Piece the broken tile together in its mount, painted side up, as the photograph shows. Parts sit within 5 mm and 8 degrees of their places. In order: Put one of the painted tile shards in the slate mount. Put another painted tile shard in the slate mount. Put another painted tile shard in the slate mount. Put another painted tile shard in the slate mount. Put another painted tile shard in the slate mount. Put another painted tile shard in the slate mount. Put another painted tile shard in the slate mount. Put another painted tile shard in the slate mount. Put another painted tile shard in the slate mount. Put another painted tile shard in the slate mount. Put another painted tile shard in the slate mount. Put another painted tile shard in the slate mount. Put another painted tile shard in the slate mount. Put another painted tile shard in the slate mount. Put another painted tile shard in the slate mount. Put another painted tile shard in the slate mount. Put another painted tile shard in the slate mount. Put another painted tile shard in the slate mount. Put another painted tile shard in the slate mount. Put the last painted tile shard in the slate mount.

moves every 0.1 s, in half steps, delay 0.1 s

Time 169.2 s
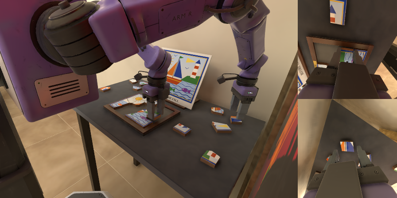C526 R588587393500600500493500400059e535488344 L504586386501600501426501433040e445498435

R498512501 L500512500499498503500
R500516500 L500516500
R500518500 L496514502
R498520501 L494508501
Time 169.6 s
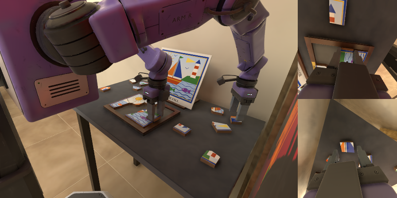C526 R588590393500600500492500400059e536489345 L504588386499600500426500432040e445499435

R498518501 L494504501
R498516501 L496502500
R498512501 L496504502
R500510500 L498506501
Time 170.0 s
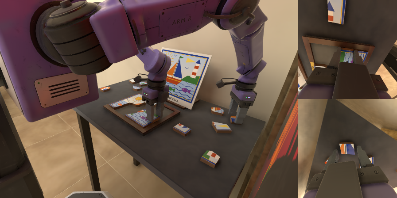C526 R588592393499600500492500400059e536491346 L503589386499600500426500432040e445499435

R500506500 L498506501
R500504500500500500479 L500504500500500500510
L500502500500500500508
hold
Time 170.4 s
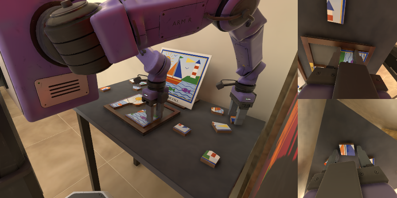C526 R588593393499600500492500400059e536492346 L503590386499600500426500432048e445499435

hold
hold
hold
hold
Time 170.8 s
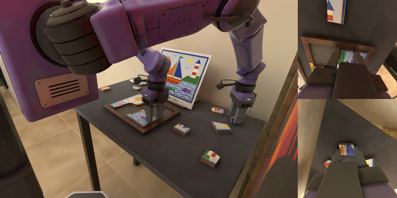C526 R588593393499600500492500400043e536492346 L503590386499600500426500432048e445499435

hold
R500498500500500500493
R500492500500500500504 L500492500
R497482499 L499486503
R487470500499496498500 L495480513499490498500
R472460497499492498500 L490478531500478500500e486480526
R449456495500486500500e489444470 L484480556500460500500e477472541
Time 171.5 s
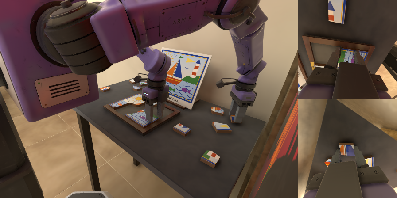C526 R587590393500600500493500400043e535488345 L503588387500600500428500431048e444497437

R429456493498482501500e483436464 L476482581500444500520e467464553
R408464496498476501500 L468486607500426500500e456456562
R392474499498470501500 L458490625500410500500e445448567
R382486506500466500500 L453494638500402500500e439450568
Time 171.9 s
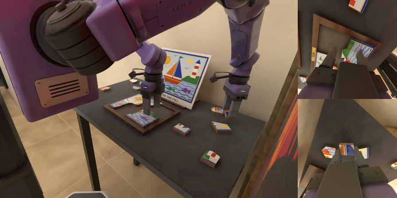C526 R575584392500600500504500400043e532477339 L499585401500600500454500411068e437490446

R378494512501464502500 L448496642500398500500e434452563
R379498518501464502500 L448498642500398500500e434456557
R381500523499466503500 L448500642501398502500e435460550
R383498527498466501500 L448500642501398502500e437466544
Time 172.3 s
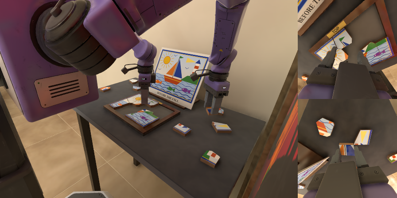C526 R556583394500600500524500403043e528470339 L491584424501600500510500400068e426483456

R385498533500466500500 L448500642501398502500e437470540
R384500535500464500500 L448500642500398500500
R384500540501464502500 L453500642500398500500
R384500540501466502500 L457498643500398500500
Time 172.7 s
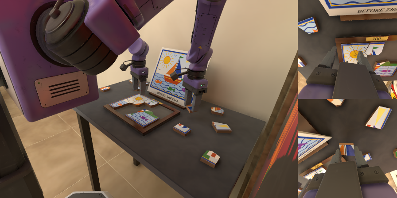C526 R537583399500600500542500409043e523465345 L483585447500600500563500422068e416478462

R385498542501466502500 L461500645501398502500e456494524
R387500541500466500500 L465498646501398502500e462502524
R387500541500464500500 L469500648501398502500e472510521
R387500541500466500500 L476500649502398499500e484516518
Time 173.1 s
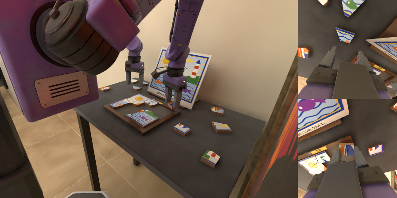C526 R518583406500600500559500419043e516462354 L476584471500600499595500470068e410478466

R386500539501466502500 L482500649502400499500e494524516
R398502531501470502500 L491502634502410499500e504532514
R410506525501474502500 L496506616500424500500e512540512
R433512517501480502500 L500510588500442500500e515538509
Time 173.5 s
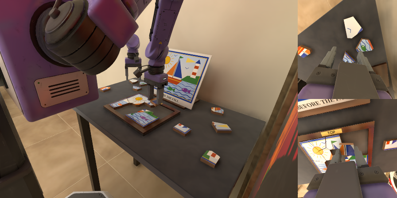C526 R500583412500600500573500432043e510462362 L473585494500600499597500525068e410483469

R451514513500484500500 L503512565503458501500e514536507
R470514507 L503510540503474501500e511526504
R484510503 L502508523502486499500e507514501
R494506501 Le504506500
